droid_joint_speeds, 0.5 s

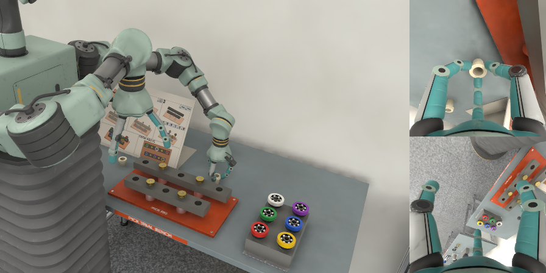R joints 103 11 -75 106 -118 129 143, 383 15 445, 0 0 -100, 0 100 0, 142, tips 0 -82 147, 71 41 147, -71 41 147. L joints 68 67 -106 82 -112 62 -91, 417 504 42, -1 0 -100, -3 -100 0, 28, tips 0 23 146, 18 -10 146, -19 -11 146. Torso joints 496. Base. Camera 880 -659 971, -35 78 -52, 89 45 6

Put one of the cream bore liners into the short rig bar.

[0.00, 0.00, 0.00, 0.00, 0.00, 0.00, 0.00, 0.00, 0.000, 0.000, 0.000, 0.000, 0.000, 0.000, 0.000, 0.000, 0.000, 0.34, 0.04, 0.03, 0.52, -0.28, 0.48, 0.33, 0.91, 0.000, 0.000, 0.000, 0.000, 0.000, 0.000, 0.000, 0.000, 0.000, 0.000, 0.000, 0.000, 0.000]
